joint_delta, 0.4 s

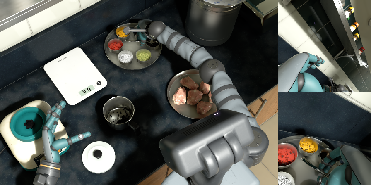R joints 84 24 -92 34 69 -51 51, 682 -270 882, 7 12 -99, 87 -49 0, 13, tips 15 33 125, 24 61 126, 7 61 125, -10 40 66, -21 39 59. L joints 8 21 24 118 103 -59 34, 424 161 1110, 8 -99 14, -97 -11 -23, 96, tips 15 12 123, 21 -106 124, 4 -106 125, -13 -107 122, -28 -104 102. Torso joints 695. Camera -75 298 2132, 39 -29 -87, -58 -81 1

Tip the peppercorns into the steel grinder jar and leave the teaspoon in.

R500499500498501499499494t500503500i500497500m500497500r500500501l500500501
